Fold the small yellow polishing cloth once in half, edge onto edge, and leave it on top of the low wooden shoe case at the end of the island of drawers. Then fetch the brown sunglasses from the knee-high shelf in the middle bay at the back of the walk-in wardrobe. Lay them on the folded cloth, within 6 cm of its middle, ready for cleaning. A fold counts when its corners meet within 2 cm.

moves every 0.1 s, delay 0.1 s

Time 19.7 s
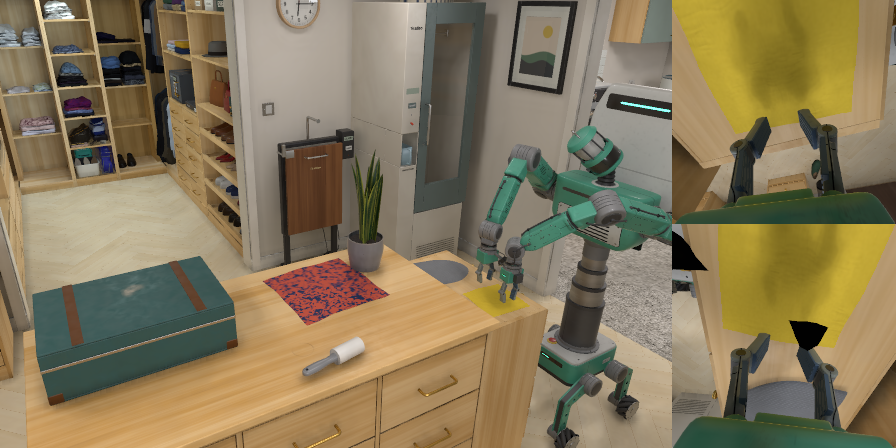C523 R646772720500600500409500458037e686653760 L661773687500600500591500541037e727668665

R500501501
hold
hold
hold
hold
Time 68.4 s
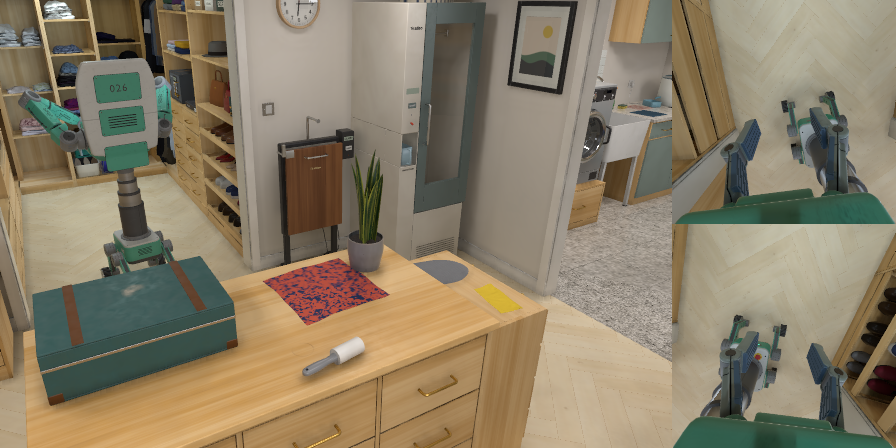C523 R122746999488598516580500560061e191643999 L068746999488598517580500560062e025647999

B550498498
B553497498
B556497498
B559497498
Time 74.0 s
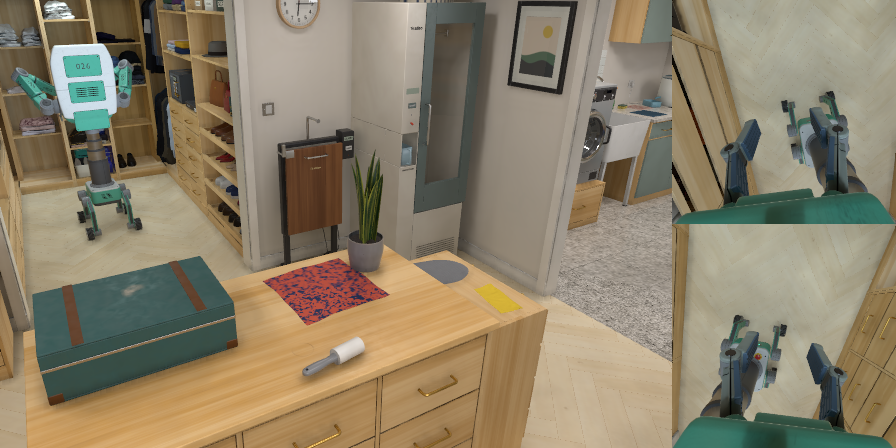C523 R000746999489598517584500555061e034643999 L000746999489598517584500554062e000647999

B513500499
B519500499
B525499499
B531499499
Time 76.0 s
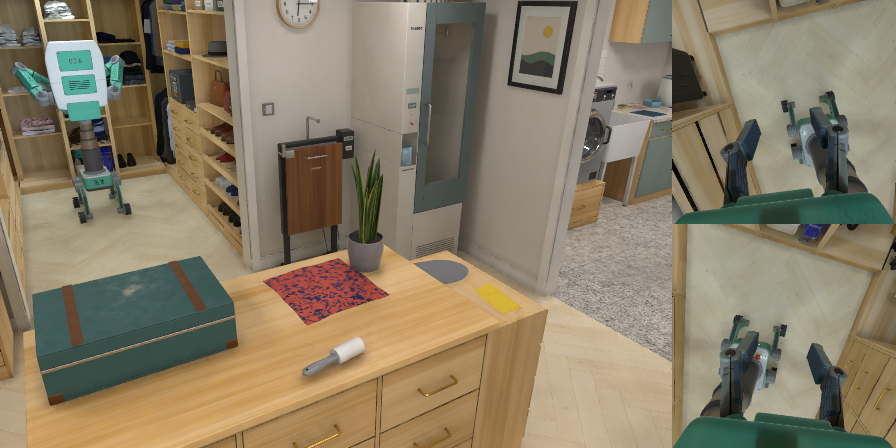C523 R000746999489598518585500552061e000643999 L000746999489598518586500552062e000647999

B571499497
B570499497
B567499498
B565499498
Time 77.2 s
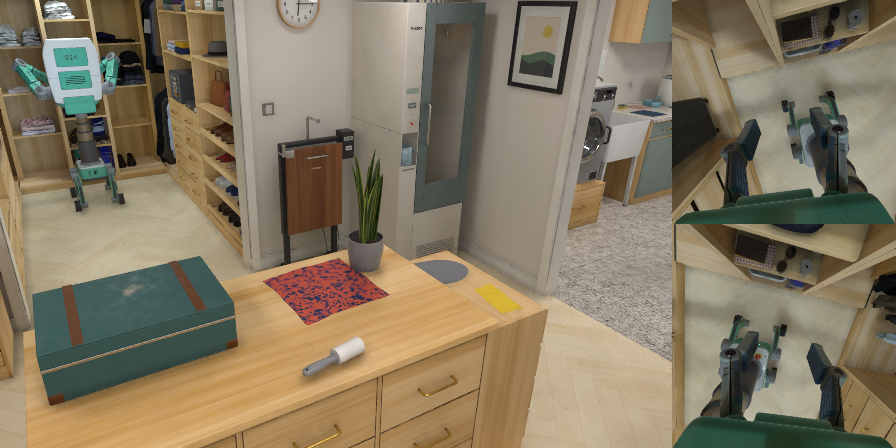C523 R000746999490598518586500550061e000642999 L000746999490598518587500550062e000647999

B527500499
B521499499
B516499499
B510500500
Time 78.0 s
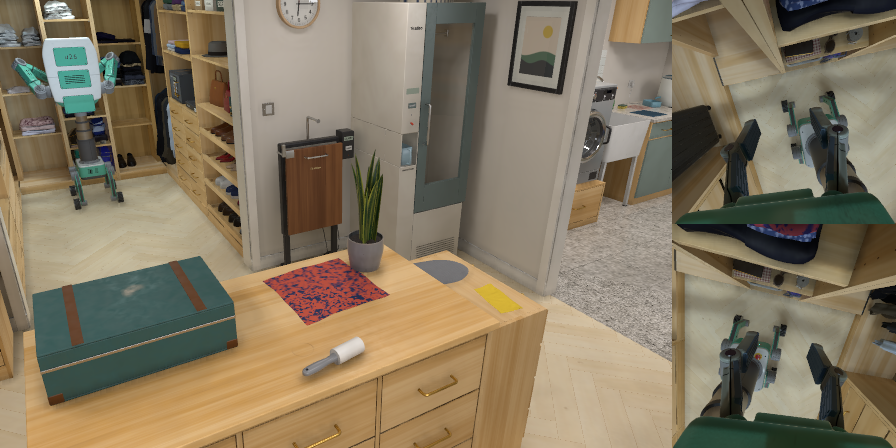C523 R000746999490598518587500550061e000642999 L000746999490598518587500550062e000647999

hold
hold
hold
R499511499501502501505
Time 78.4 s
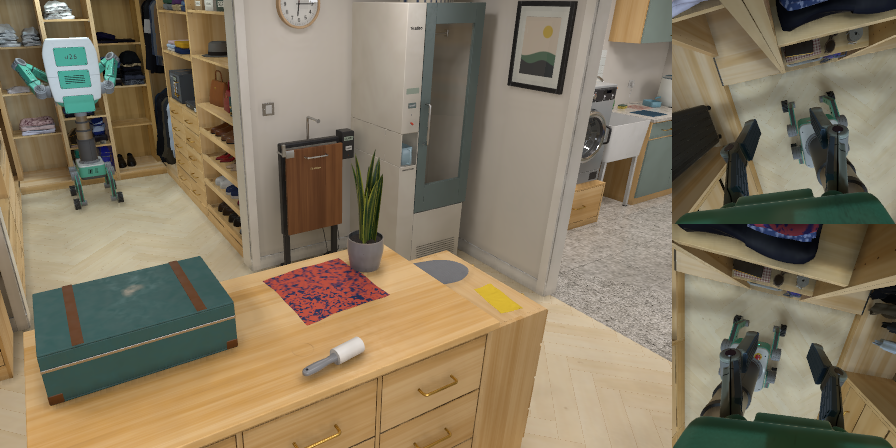C523 R000746999490598518587500550061e000643999 L000746999490598518587500550062e000647999

R497525499503504501500
R495537498505505501500e464514505
R494545498505506502500e458524508
R495550498506507503500e456532509
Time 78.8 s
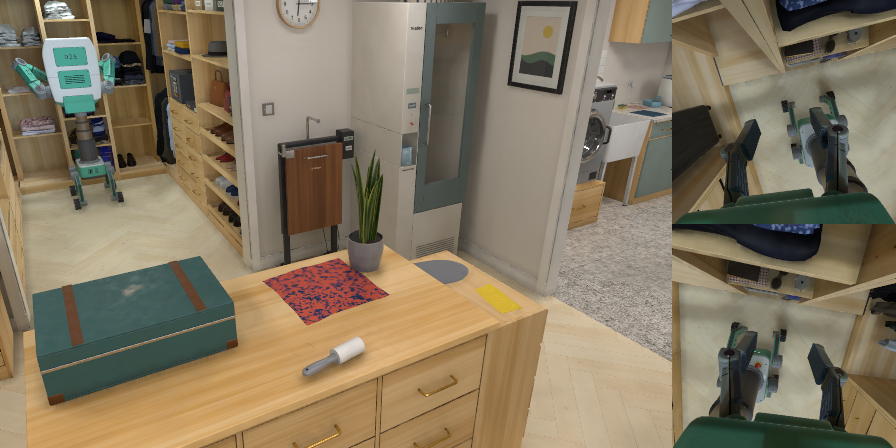C523 R000762999490596524590499543066e000648999 L000746999490598518587500550062e000647999

R494551498506508503500e457540510
R493551498506508503500e460546510
R493551500506507503500e464550509
R492551502506507503500e469553507
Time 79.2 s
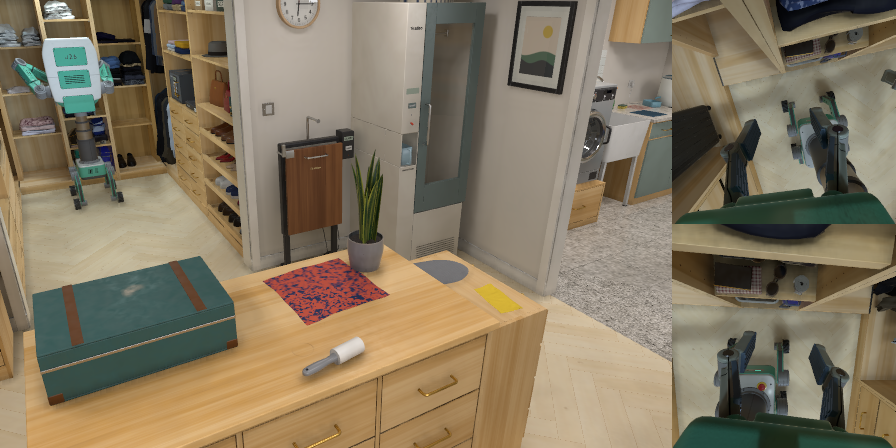C523 R000782999489594533594499534066e000662999 L000746999490598518587500550062e000647999

R491550505506507503500
R489549509506507502500
R487548513505506502500
R485546516505506502500
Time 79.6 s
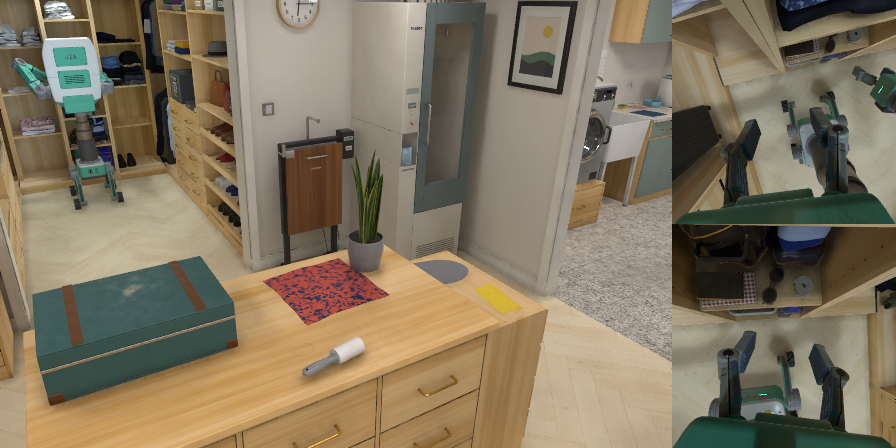C523 R000805999490590542597499524066e000685999 L000746999490598518587500550062e000647999

R483544518504506501500
R482543520504506501500
R482542522504505501500
R483541522504505501500
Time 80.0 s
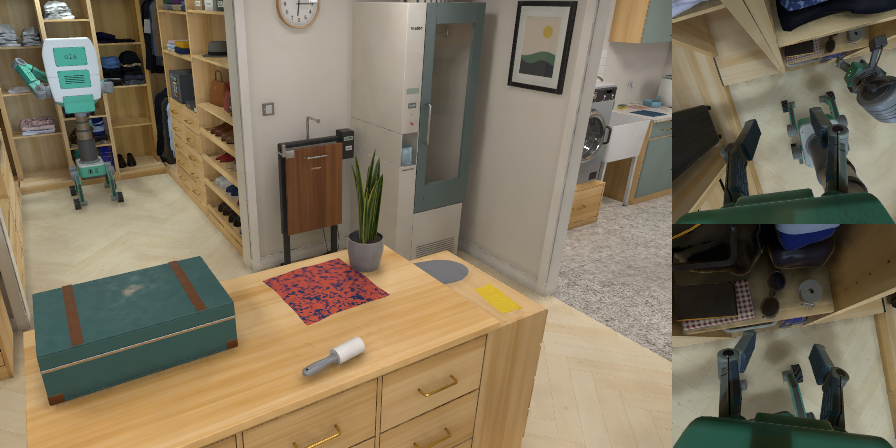C523 R000828999494587549599499514066e000709999 L000746999490598518587500550062e000647999

R483538521504505501500
R487529516503503501500
R492518511502502501500
R497508506
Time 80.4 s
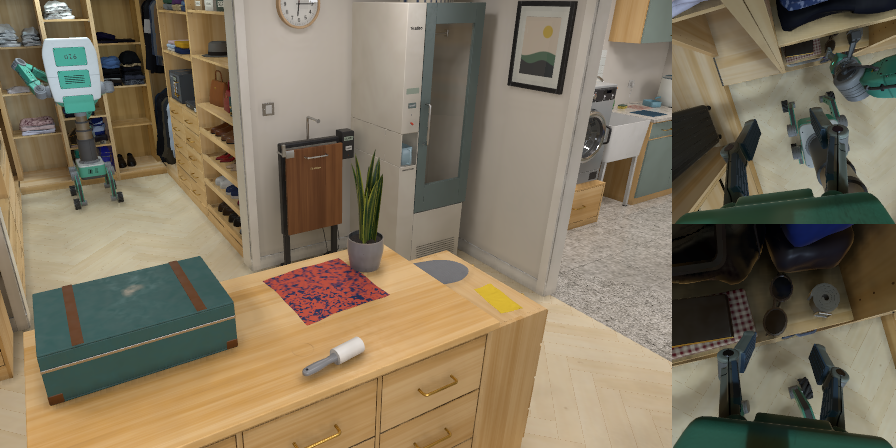C523 R000842999496585553600500508066e000724999 L000746999490598518587500550062e000647999

hold
hold
R501498500
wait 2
R501499501
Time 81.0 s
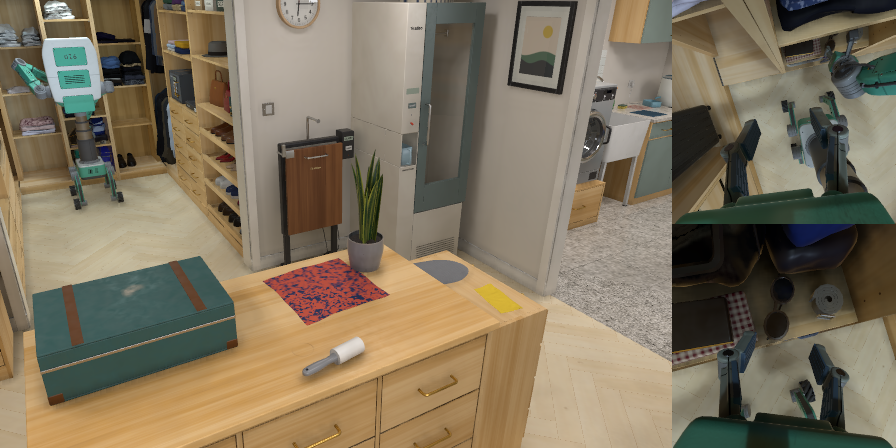C523 R000843999496585553600500508066e000724999 L000746999490598518587500550062e000647999

hold
hold
hold
R498506509
R495515518
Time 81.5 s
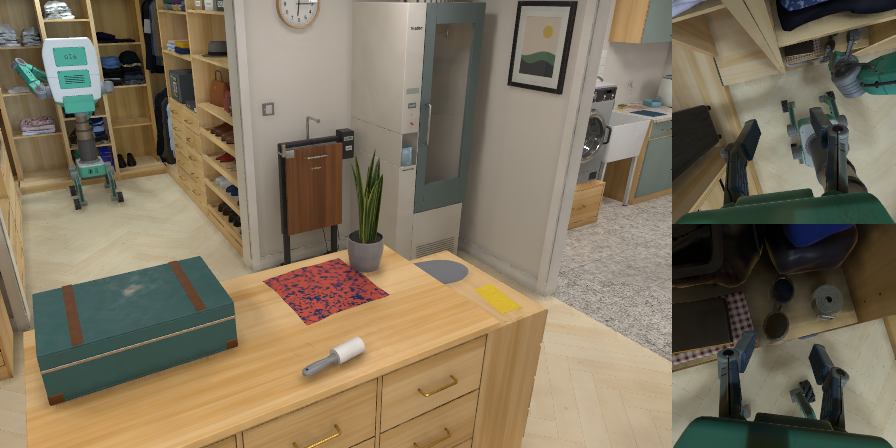C523 R000843999496585553600500508066e000724999 L000746999490598518587500550062e000647999

R493522525
R492524527
R494521524
R496517518
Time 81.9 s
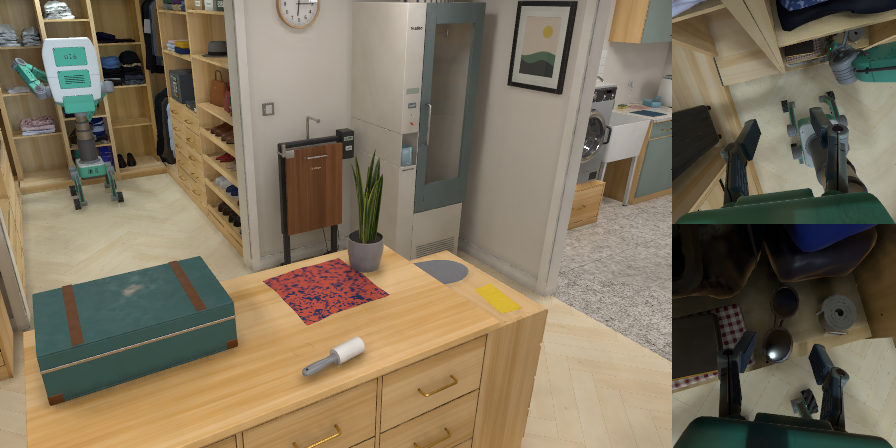C523 R000852999496585553600500508066e000734999 L000746999490598518587500550062e000647999

R498515514
R500515511
R500514509
R500512508
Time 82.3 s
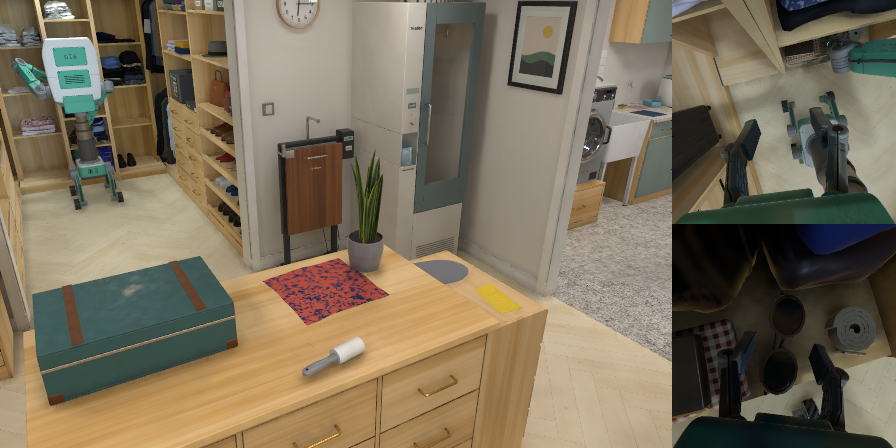C523 R000861999496585553600500508066e000747999 L000746999490598518587500550062e000647999

R500506504
hold
R501498500
R501498500500500500478
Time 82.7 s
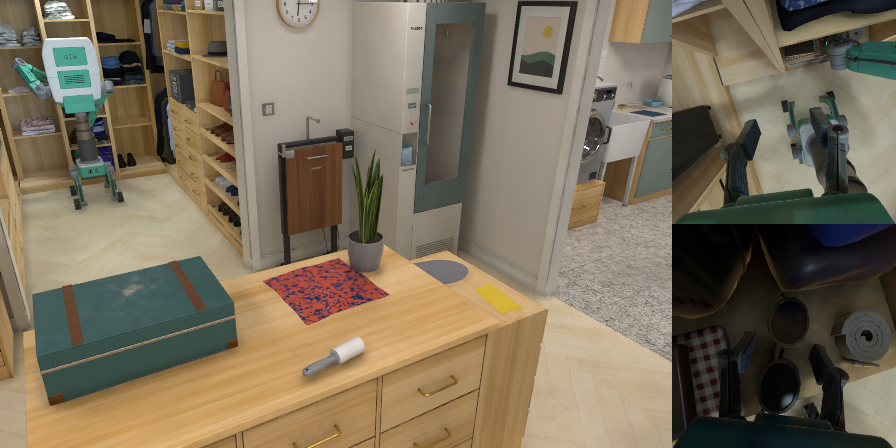C523 R000864999496585553600500508066e000750999 L000746999490598518587500550062e000647999

hold
hold
hold
hold
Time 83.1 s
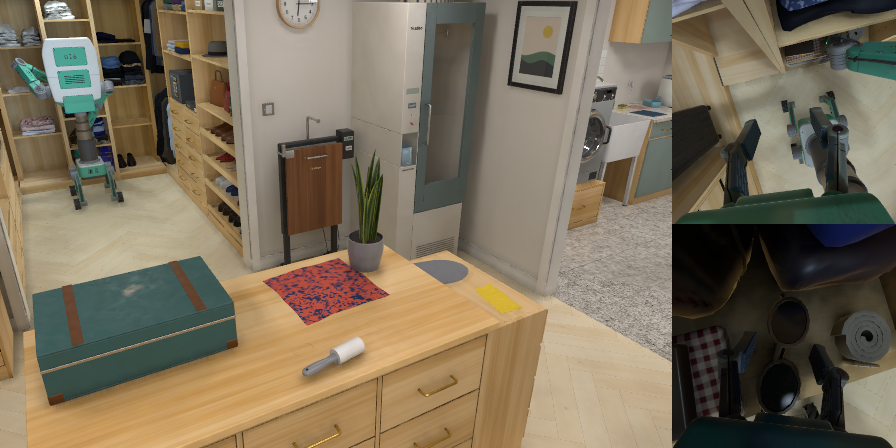C523 R000864999496585553600500508066e000751999 L000746999490598518587500550062e000647999

hold
R501498499500500500496
hold
hold
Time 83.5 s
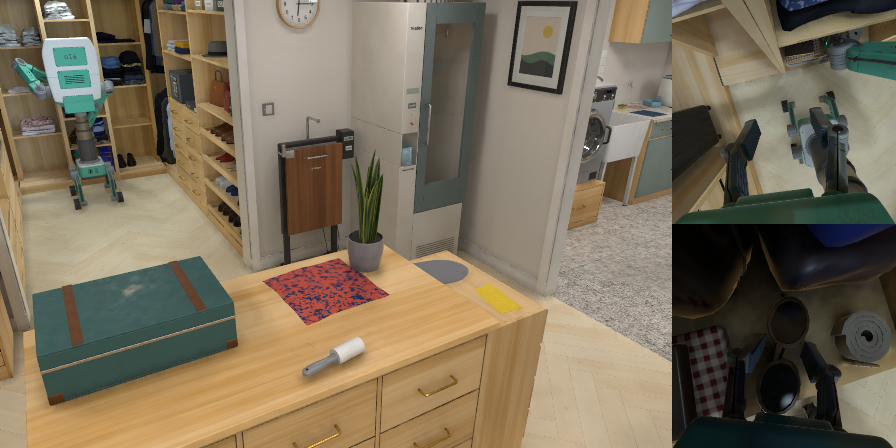C523 R000864999496585553600500508046e000751999 L000746999490598518587500550062e000647999

R502498500
hold
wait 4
R501497499
hold
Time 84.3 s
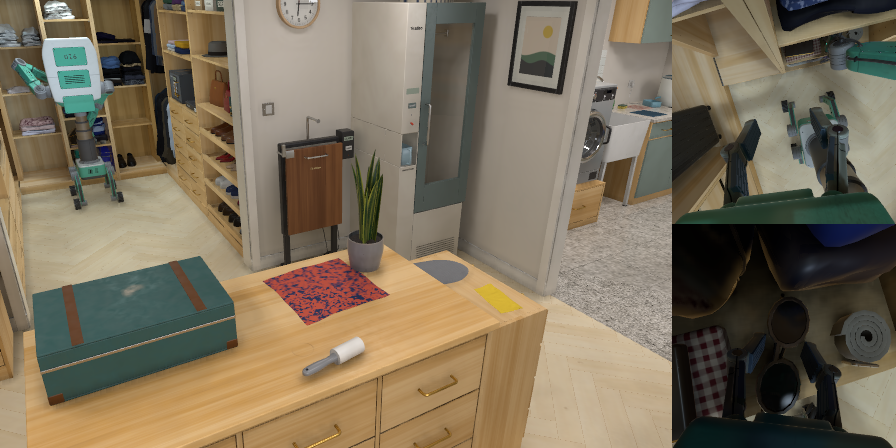C523 R000864999496585553600500508046e000750999 L000746999490598518587500550062e000647999

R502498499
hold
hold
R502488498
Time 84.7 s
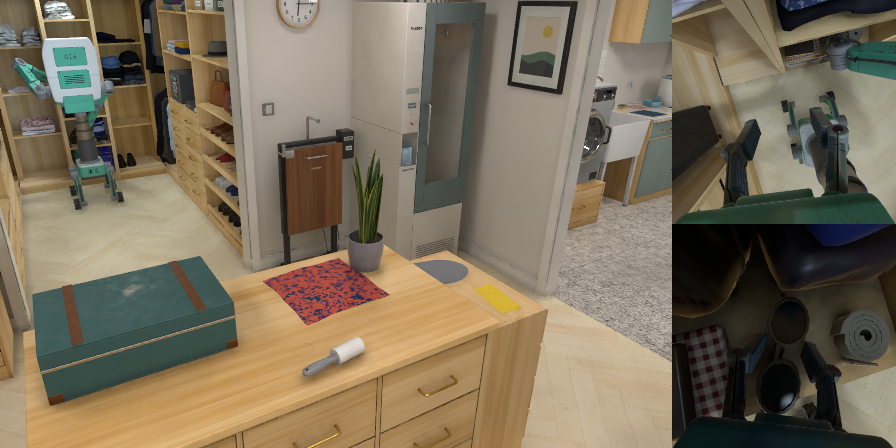C523 R000864999496585553600500508046e000750999 L000746999490598518587500550062e000647999

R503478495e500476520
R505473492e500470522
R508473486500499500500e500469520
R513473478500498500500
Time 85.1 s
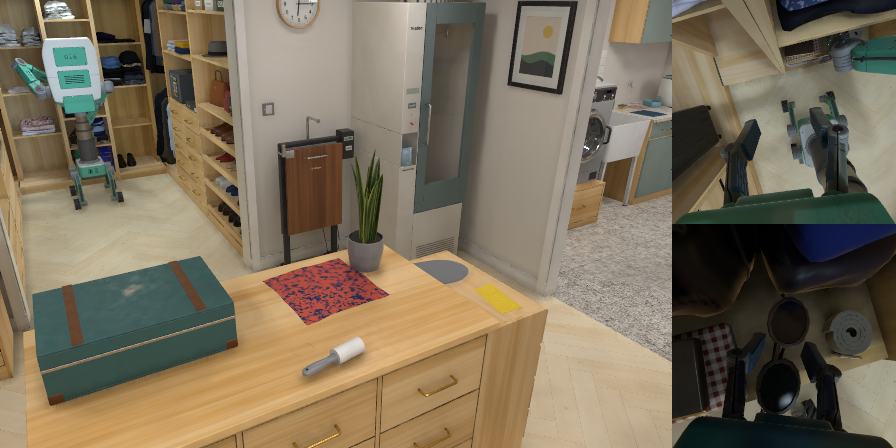C523 R000856999496585553600500509047e000737999 L000746999490598518587500550062e000647999

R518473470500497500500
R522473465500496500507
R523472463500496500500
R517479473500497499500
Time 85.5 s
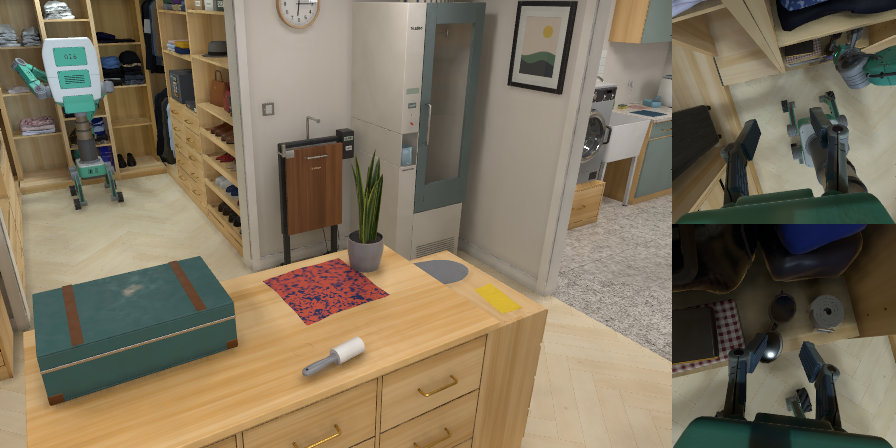C523 R000844999492585553599501514042e000722999 L000746999490598518587500550062e000647999

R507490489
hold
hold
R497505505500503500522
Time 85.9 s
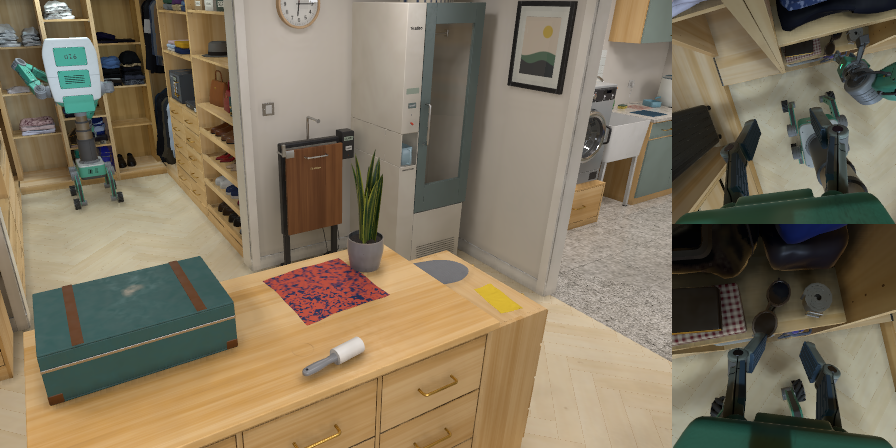C523 R000840999492585553599500516044e000720999 L000746999490598518587500550062e000647999

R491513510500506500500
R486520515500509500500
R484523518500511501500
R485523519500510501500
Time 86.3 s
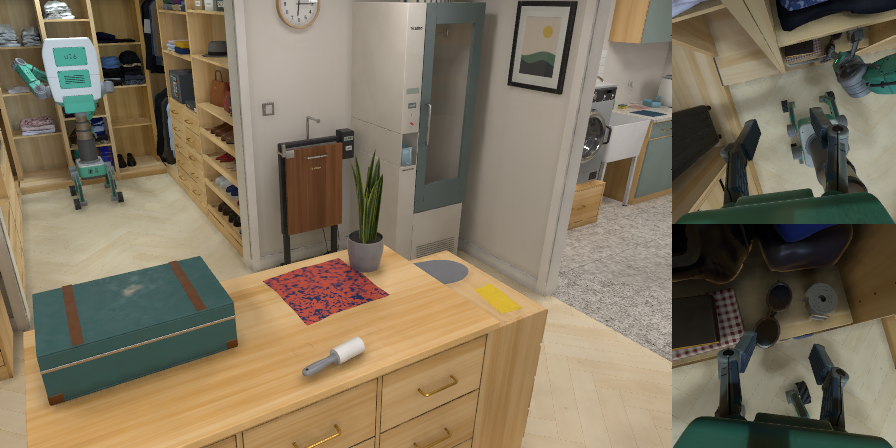C523 R000847999498585553600500505066e000730999 L000746999490598518587500550062e000647999

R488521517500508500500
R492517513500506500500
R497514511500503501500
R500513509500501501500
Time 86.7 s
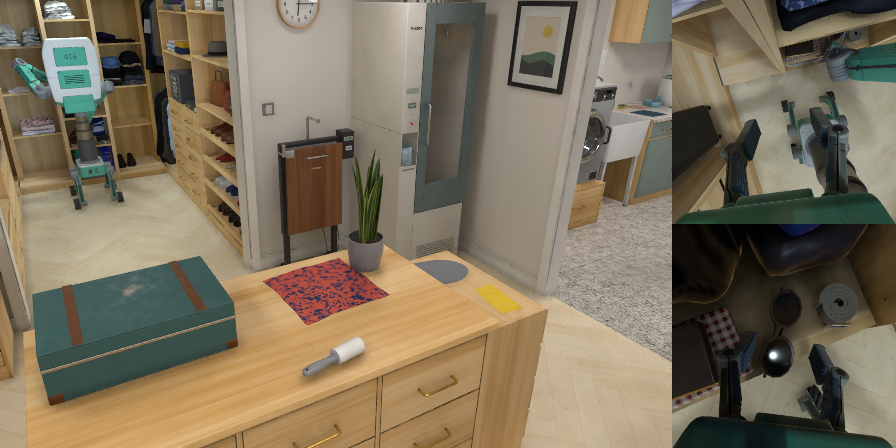C523 R000856999504585553600499494066e000740999 L000746999490598518587500550062e000647999

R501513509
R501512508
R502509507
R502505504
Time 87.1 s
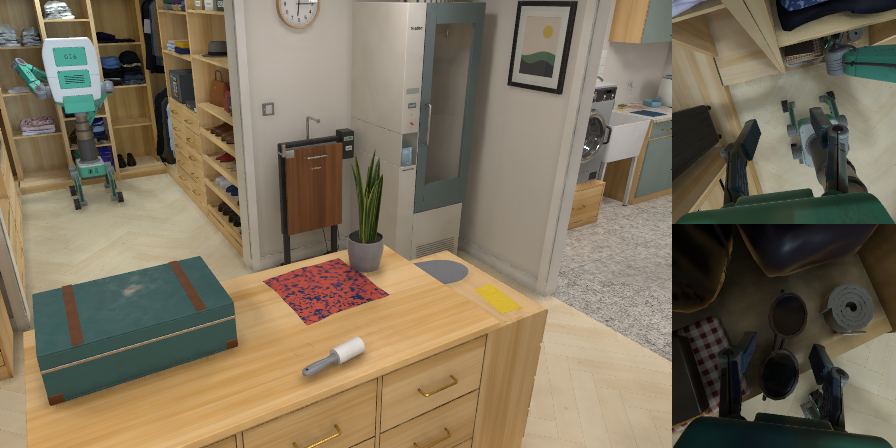C523 R000863999504585553600500493066e000750999 L000746999490598518587500550062e000647999

hold
hold
R500498500500500500478
R501498500
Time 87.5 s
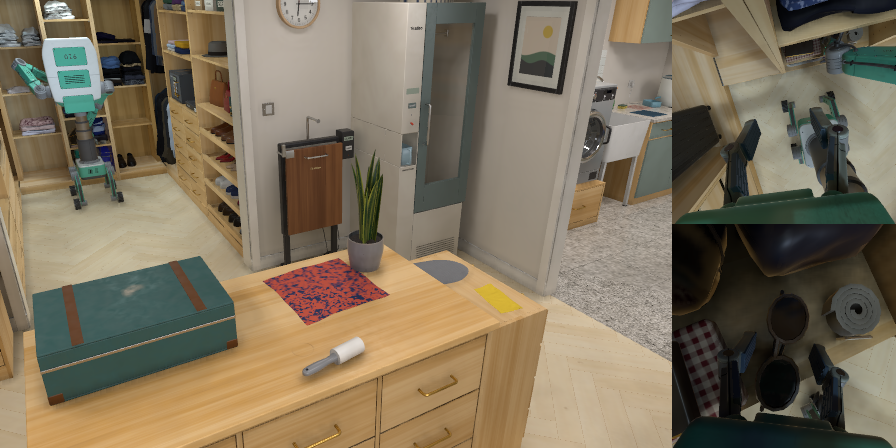C523 R000864999504585553600500493066e000750999 L000746999490598518587500550062e000647999

hold
hold
hold
hold
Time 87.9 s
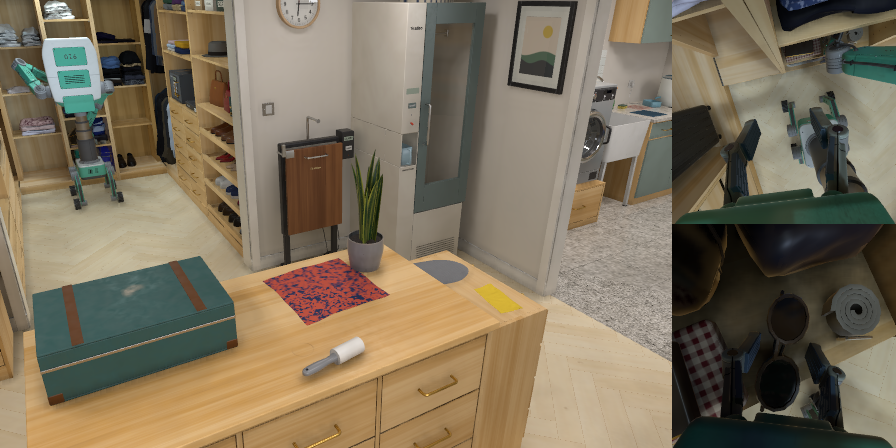C523 R000864999504585553600500493046e000751999 L000746999490598518587500550062e000647999

hold
R501498499500500500497
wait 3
R501488498
R503478495
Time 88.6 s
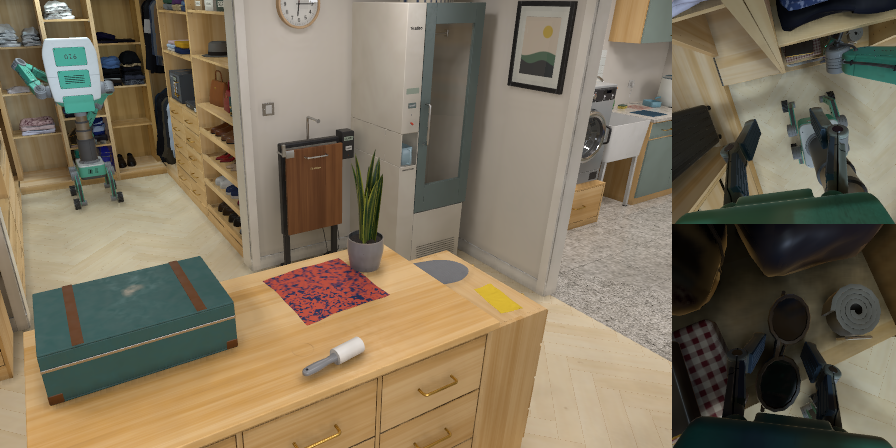C523 R000864999504585553600500493046e000751999 L000746999490598518587500550062e000647999

R506474492e500471522
R509474487500499500500e502471521
R513473479500497500500
R518473471500496500500
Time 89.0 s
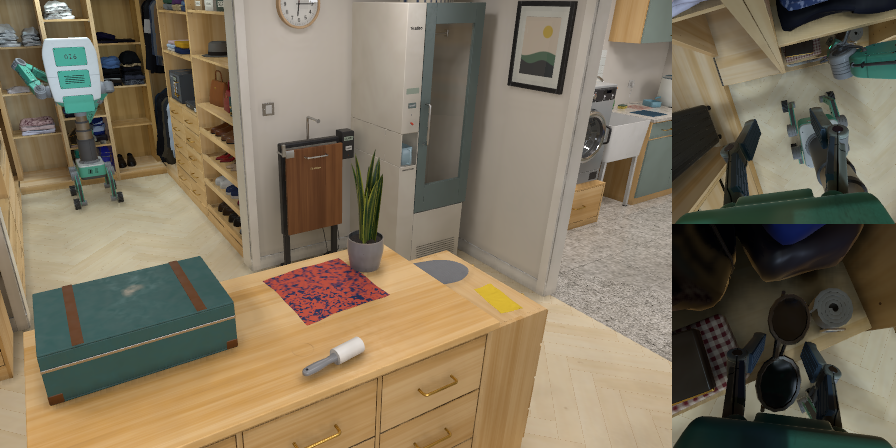C523 R000853999503585553600500495046e000738999 L000746999490598518587500550062e000647999

R521473465500495500500
R522472463500495500500
R522471464500494500500e501475509
R521469466500493499500
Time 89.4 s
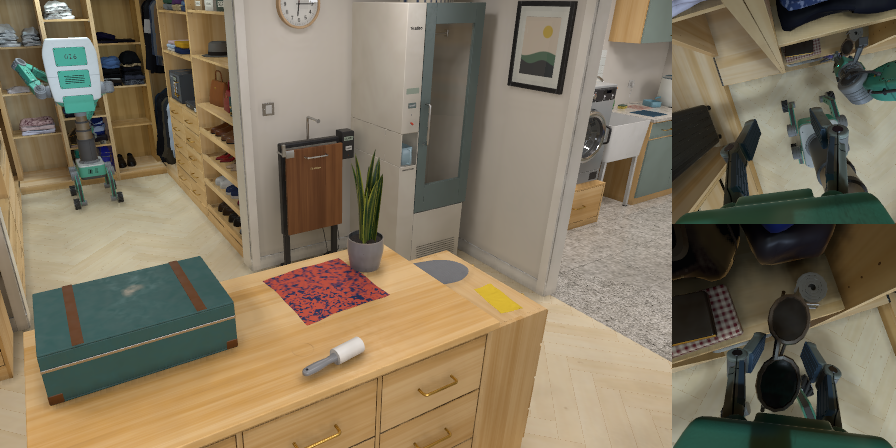C523 R000841999498585553600501503046e000723999 L000746999490598518587500550062e000647999

R521464470500491499500e507476511
R519460474500489500500e513474515
R517456481500487500500e512468513
R514453487500486499500e509460510
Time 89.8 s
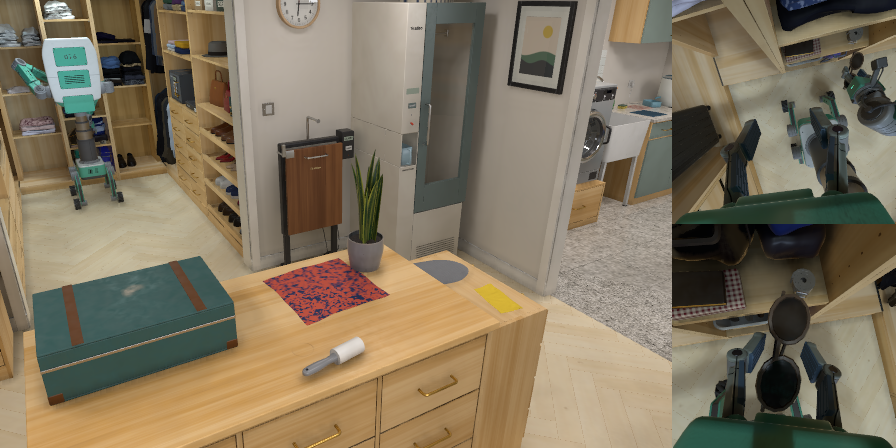C523 R000825999490585552598501518046e000711999 L000746999490598518587500550062e000647999

R511450494500484499500
R509450498500483500500
R508450501500483500500
R507449502501484500500
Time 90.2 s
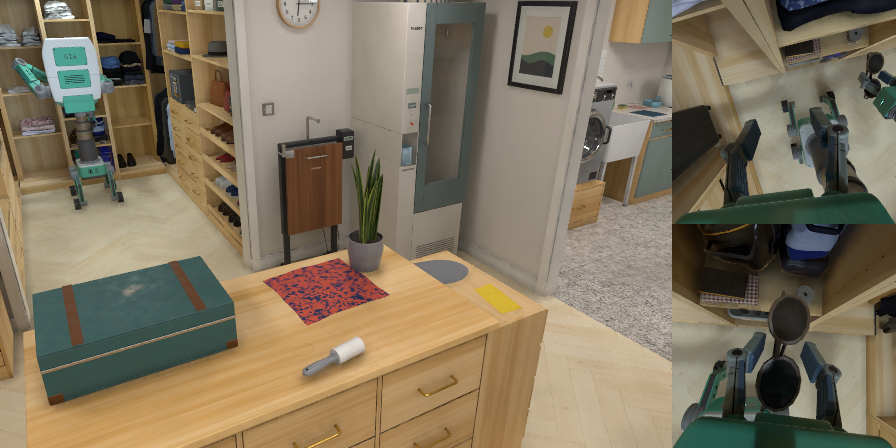C523 R000801999476585547590501544046e000685999 L000746999490598518587500550062e000646999

R506449502501484500500e523444496
R504449502500485500500e526443492
R503448502500487500500e530443488
R501449501500488500500e531445483
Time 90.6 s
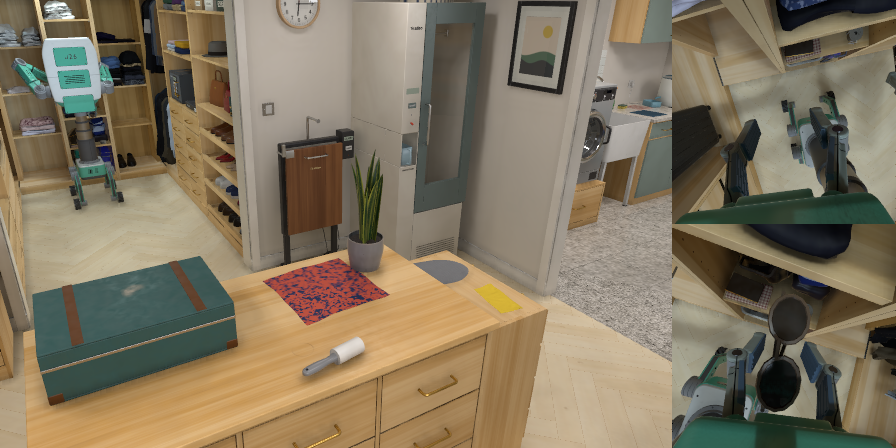C523 R000779999466585541577500563046e000660999 L000746999490598518587500550062e000646999

R501449501500488500500e533445477
R501449501500489500500
R501451501500489500500
R500455501500490500500
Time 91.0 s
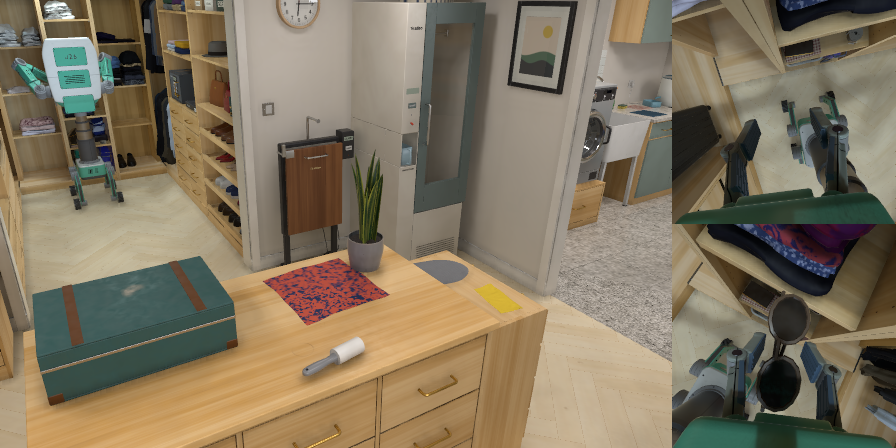C523 R000757999459585534565500576046e000637999 L000746999490598518587500550062e000647999

R500464501500492500500e521467466
R500475500500494500500
R500487500
hold
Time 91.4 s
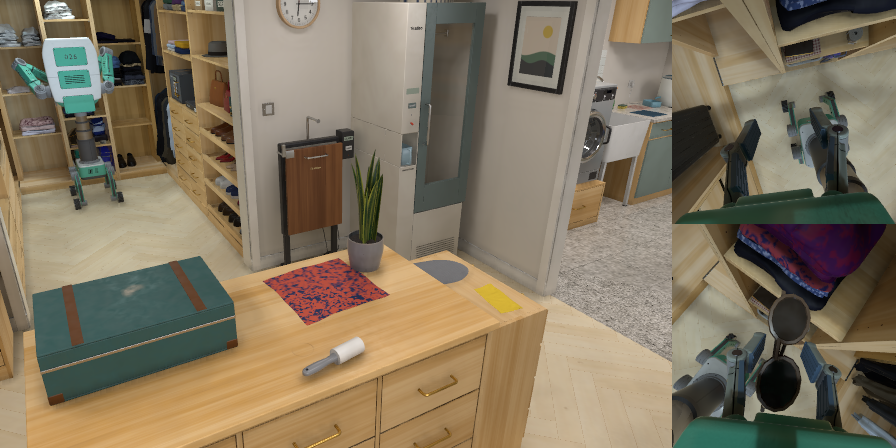C523 R000746999456585530558500582046e000626999 L000746999490598518587500550062e000647999

hold
hold
hold
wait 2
R500500499
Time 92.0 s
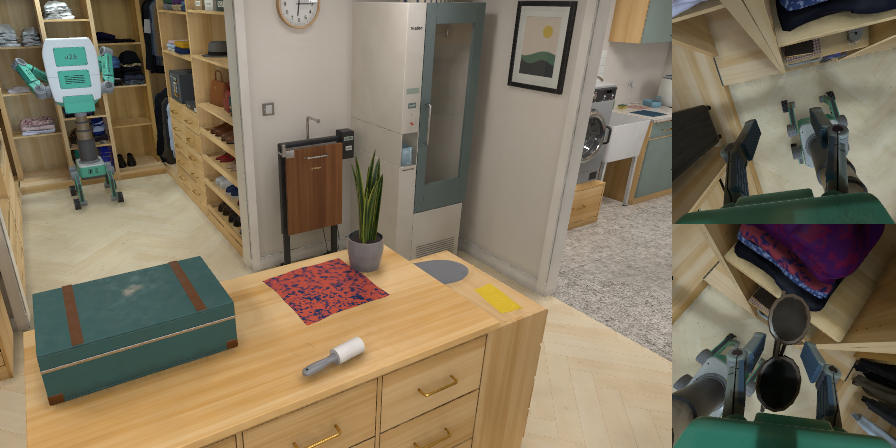C523 R000746999457585530558500582046e000626999 L000746999490598518587500550062e000647999

hold
hold
hold
hold
B498500500
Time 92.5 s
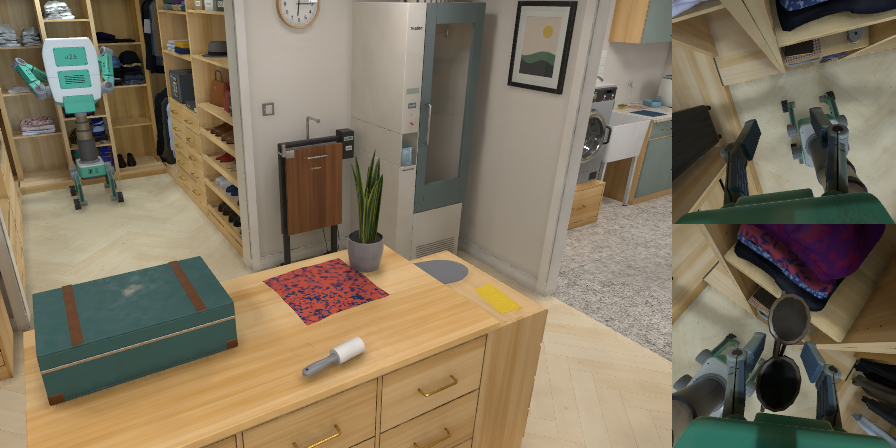C523 R000746999457585530558500581046e000627999 L000746999490598518587500550062e000647999

B494500500
R501498499 B489499500
B485499500
B481499500
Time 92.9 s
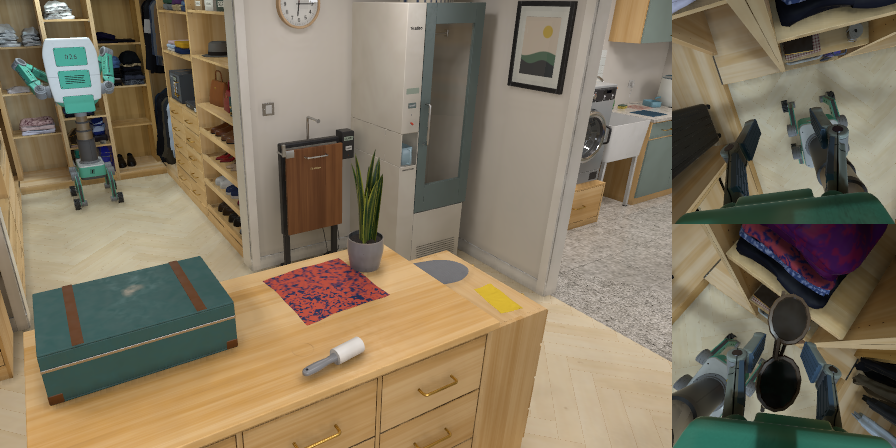C523 R000746999457585530558500582046e000627999 L000746999490598518587500550062e000647999

B477499500
B472499500
B468499500
B464498500
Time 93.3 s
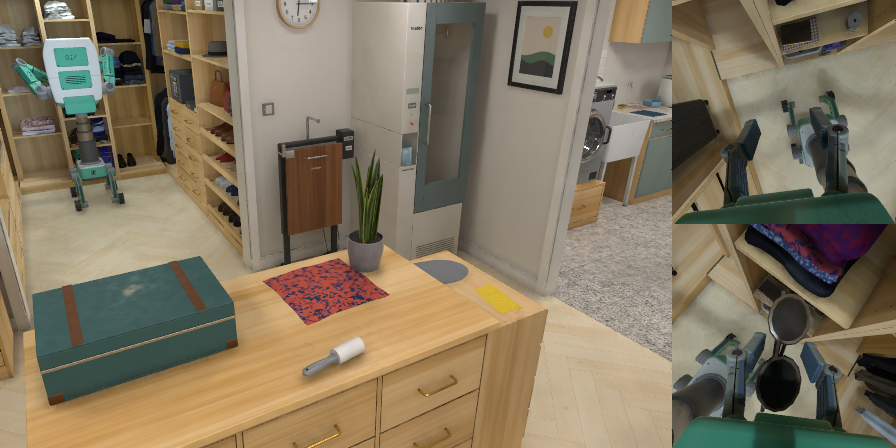C523 R000746999457585530558501581046e000627999 L000746999490598518587500550062e000647999

B461498500
B457498500
B454497500
B451497500
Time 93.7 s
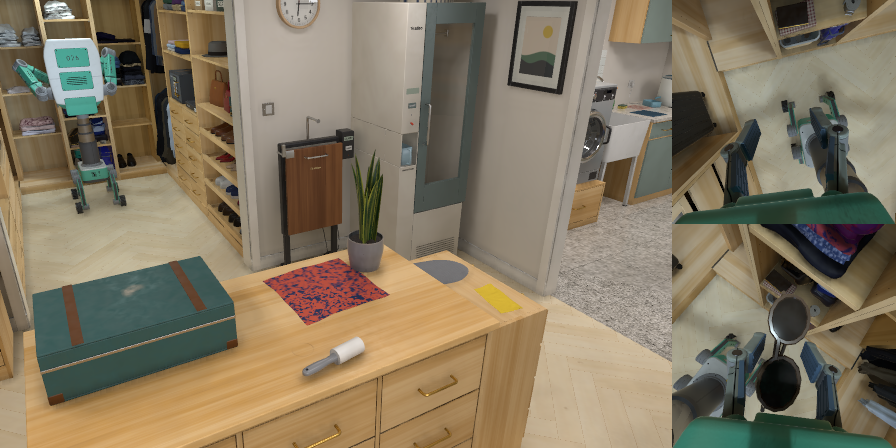C523 R000746999457585530558500581046e000627999 L000746999490598518587500550062e000647999

B447497500
B444497500
B441497500
B439497500
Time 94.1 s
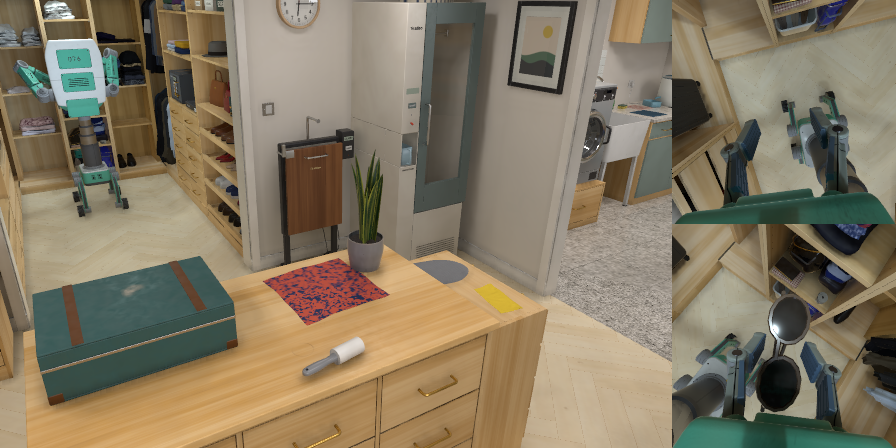C523 R000746999457585530558500581046e000627999 L000746999490598518587500550062e000647999

B437497500
B434497500
B432497500
B431497500
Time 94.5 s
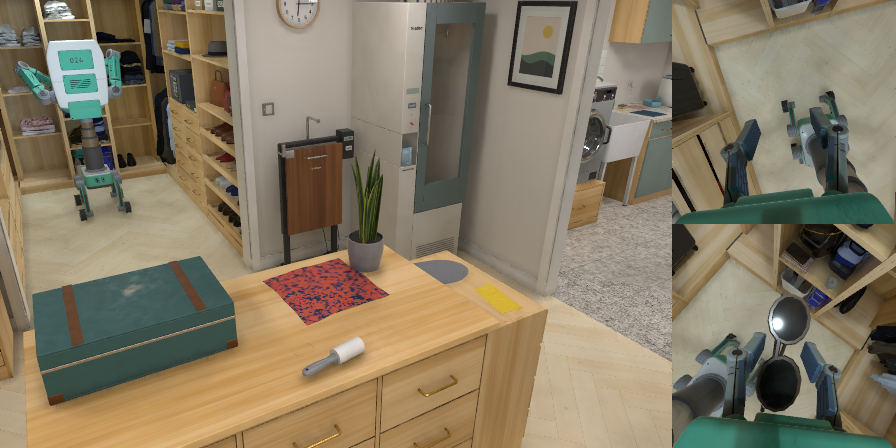C523 R000746999457585530558500581046e000627999 L000746999490598518587500550062e000647999

B429496500
B428496500
B427496500
B427496500
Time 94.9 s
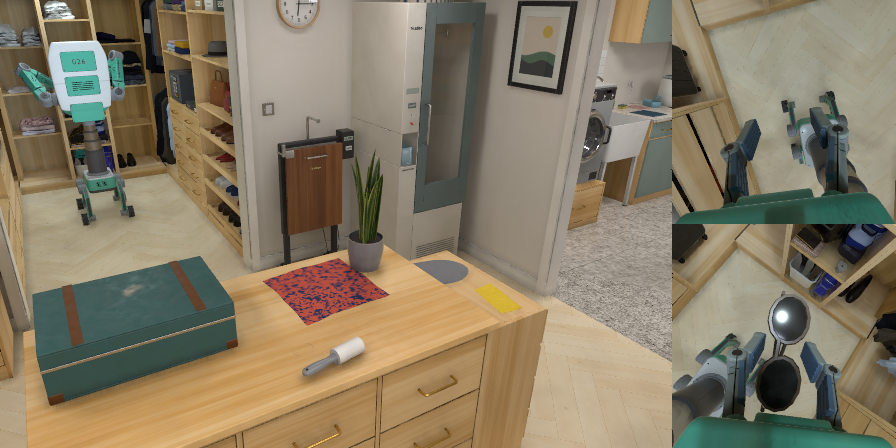C523 R000746999457585530558500581046e000627999 L000746999490598518587500550062e000647999

B427496500
B426497500
B425497500
B426496500
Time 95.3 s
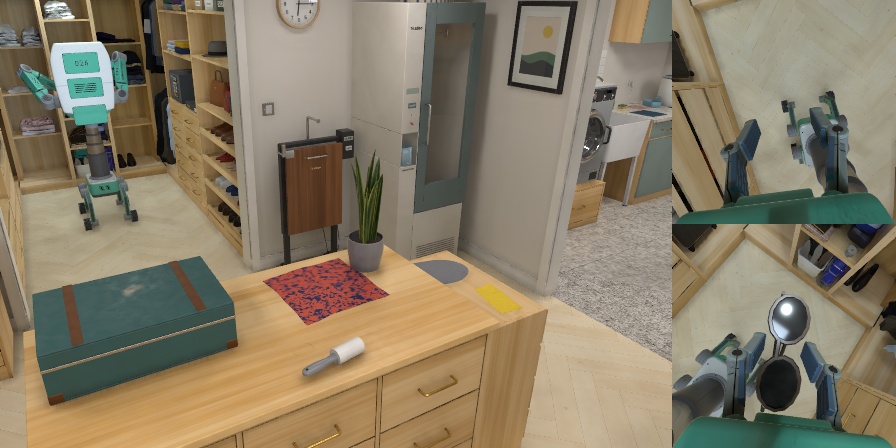C523 R000746999457585530558501581046e011627999 L000746999490598518587500550062e000647999

B426496500
B428496500
B429496500
B430496500
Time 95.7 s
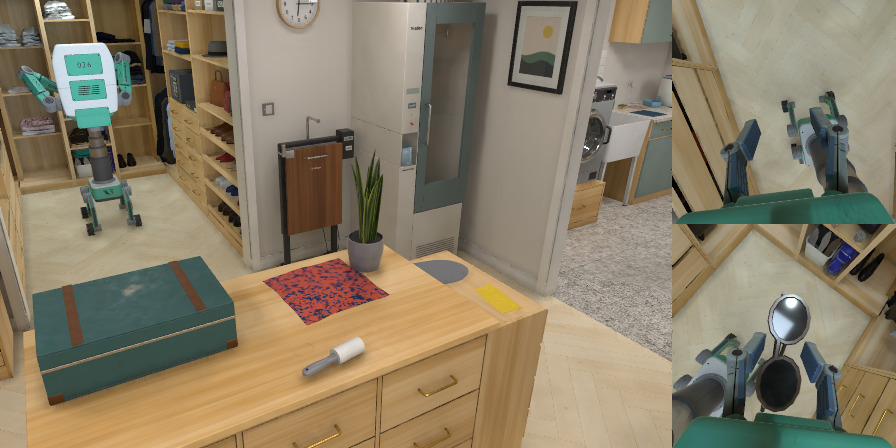C523 R000746999457585530558500581046e033627999 L000746999490598518587500550062e000647999

B431497500
B434497500
B435497500
B438497500
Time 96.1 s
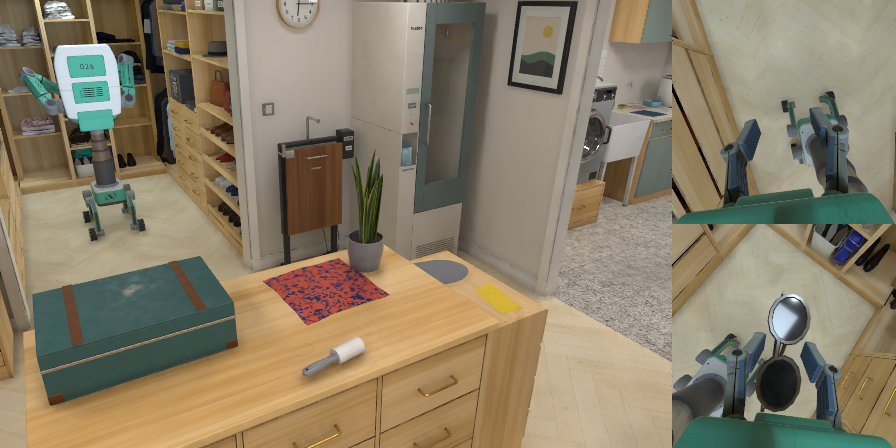C523 R000746999456585531558500581046e045627999 L000746999490598518587500550062e000647999

B440497500
B443497500
B446497500
B449497500
